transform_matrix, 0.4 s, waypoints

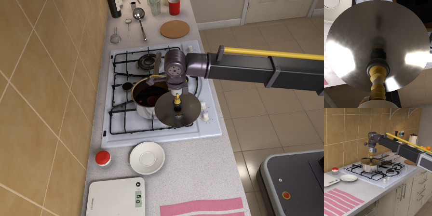R 843 -100 1119, 0 0 -100, 0 -100 0, 0. Camera 880 458 1810, 3 -61 -79, -99 7 -9
matrix: 1.000 0.000 -0.002 0.843 0.000 -1.000 0.002 -0.100 -0.002 -0.002 -1.000 1.119; gripper: 0.000

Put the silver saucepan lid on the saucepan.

matrix: 1.000 0.000 0.000 0.918 0.000 -1.000 0.000 -0.200 0.000 0.000 -1.000 1.117
